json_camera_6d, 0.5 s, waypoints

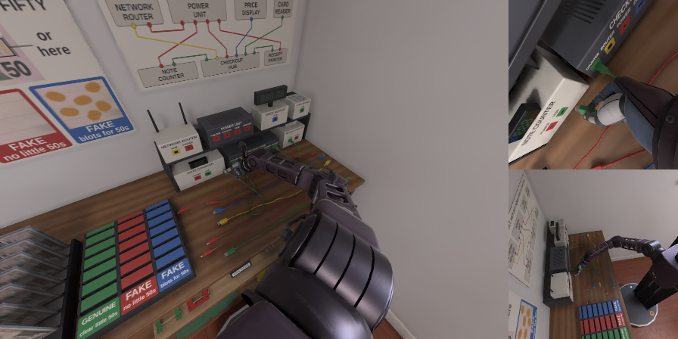R -124 9 769, -91 34 23, 25 1 97, 0, tips 12 30 105, 13 48 106, 6 38 52, -9 36 47, -18 35 43. Base. Head -52 45. Camera 623, 0 -71 -71
{"arm": {"position": [-0.124, 0.009, 0.769], "rotation": [-0.322, -0.942, 0.096, 0.253, 0.012, 0.967], "gripper": 0.000, "thumb": [0.012, 0.030, 0.105], "index": [0.013, 0.048, 0.106], "middle": [0.006, 0.038, 0.052], "ring": [-0.009, 0.036, 0.047], "little": [-0.018, 0.035, 0.043]}, "base": [0.000, 0.000, 0.000], "head": [-0.909, 0.784]}

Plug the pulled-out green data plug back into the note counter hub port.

{"arm": {"position": [-0.126, 0.010, 0.766], "rotation": [-0.323, -0.942, 0.095, 0.254, 0.011, 0.967], "gripper": 0.000, "thumb": [0.013, 0.040, 0.101], "index": [0.015, 0.037, 0.102], "middle": [0.006, 0.038, 0.053], "ring": [-0.009, 0.035, 0.047], "little": [-0.018, 0.035, 0.043]}, "base": [-0.003, -0.021, 0.002], "head": [-0.906, 0.784]}
